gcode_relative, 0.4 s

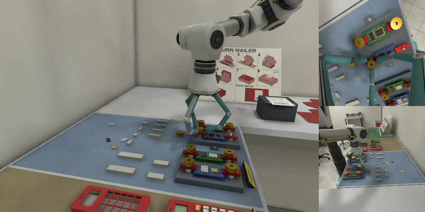R 317 -299 11, 0 -4 -100, -55 84 -3, 28, tips 0 -21 167, 18 11 167, -18 10 167. Base. Camera 308 315 298, 21 -93 -30, -97 -22 2

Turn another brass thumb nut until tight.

G91 G1 X0.1 Y0.2 Z0.1 A1.0 B1.6 C47.8 S29.3
